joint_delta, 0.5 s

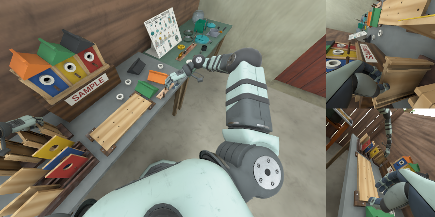R joints 112 33 1 65 -70 -51 -61, 523 -229 958, 1 34 -94, 3 94 34, 24, tips 13 21 104, 18 58 106, 3 58 105, -10 58 102. L joints 129 60 8 72 -3 -34 -117, 553 504 919, 36 23 -91, -55 84 0, 4, tips 13 -34 104, 18 -51 106, 4 -51 105, -9 -32 50. Torso joints 726. Base. Camera 117 -24 1446, 49 -19 -85, -35 -94 0

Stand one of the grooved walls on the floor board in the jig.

R500500500500500500500501t500499500i500500500m500500500r500500500 L666466445630599556571496t503475488i500511496m500512494r500500500 B500500500
